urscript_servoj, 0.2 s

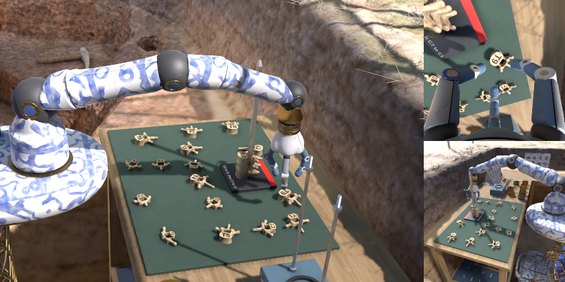R joints 19 67 28 50 -26 65 56, 697 -75 93, 5 3 -100, 61 -79 1, 56, tips 0 -26 146, 35 20 146, -36 21 146. Torso joints 575. Base. Camera 47 -1475 1110, 25 82 -52, 96 -26 6
servoj([0.3280, 1.1756, 0.4915, 0.8705, -0.4600, 1.1319, 0.9711])
rq_move(154)
set_thumb([0.000, -0.026, 0.146])
set_index([0.035, 0.020, 0.146])
set_middle([-0.036, 0.021, 0.146])
set_torso([0.575])
set_base([0.000, 0.000, 0.0000])

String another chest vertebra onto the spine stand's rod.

servoj([0.2994, 1.2117, 0.4787, 0.8364, -0.4486, 1.1162, 1.0279])
set_thumb([0.000, -0.026, 0.147])
set_index([0.036, 0.021, 0.146])
set_middle([-0.035, 0.020, 0.146])
set_base([0.000, 0.000, -0.0001])
